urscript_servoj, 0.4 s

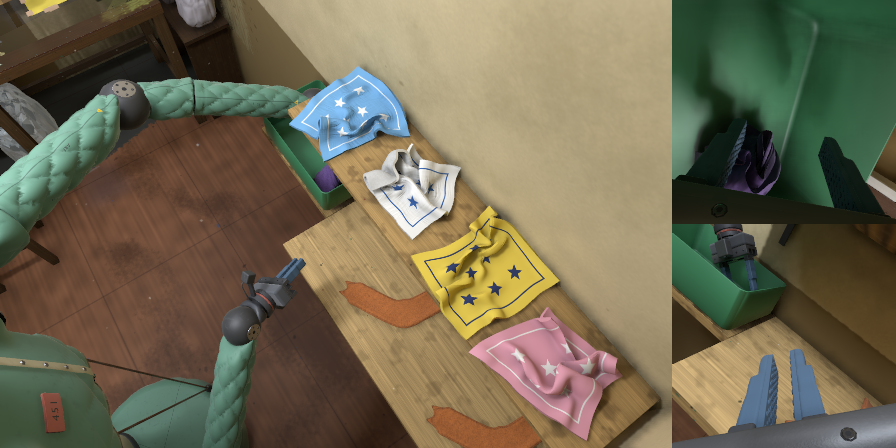R joints 5 10 -37 125 163 49 161, 668 64 951, 91 36 -21, 40 -61 68, 13. L joints 75 39 -98 57 -42 62 -3, 956 295 837, -1 -70 -71, 0 -71 70, 65. Torso joints 745. Base. Camera 525 -362 2079, 23 37 -90, 83 -55 -2
servoj([0.0839, 0.1674, -0.6455, 2.1806, 2.8472, 0.8535, 2.8064]) # right
rq_move(225) # right
servoj([1.3100, 0.6825, -1.7164, 0.9977, -0.7252, 1.0803, -0.0447]) # left
rq_move(104) # left
set_torso([0.745])
set_base([0.000, 0.000, 0.0000])

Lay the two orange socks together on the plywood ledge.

servoj([1.3387, 0.7254, -1.7081, 1.0145, -0.7288, 1.1217, -0.0400]) # left
